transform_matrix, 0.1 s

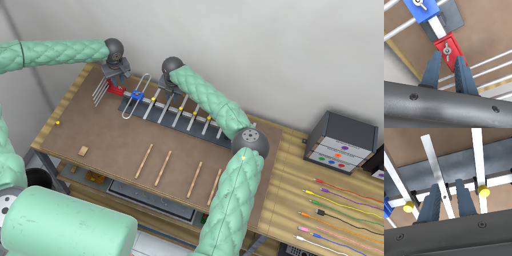R 851 265 143, 0 0 -100, 16 -99 0, 24. L 781 501 167, 0 0 -100, -86 51 0, 22. Camera 48 -202 1455, 47 21 -86, 50 -86 7
right matrix: 0.987 0.160 -0.001 0.851 0.160 -0.987 -0.002 0.265 -0.001 0.002 -1.000 0.143; gripper: 0.024
left matrix: -0.509 -0.861 -0.003 0.781 -0.861 0.509 -0.004 0.501 0.005 0.000 -1.000 0.167; gripper: 0.022

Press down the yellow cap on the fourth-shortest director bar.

right matrix: 0.995 0.099 -0.002 0.853 0.099 -0.995 -0.003 0.223 -0.002 0.002 -1.000 0.165
left matrix: -0.486 -0.874 -0.003 0.777 -0.874 0.486 -0.005 0.503 0.006 0.000 -1.000 0.217; gripper: 0.036
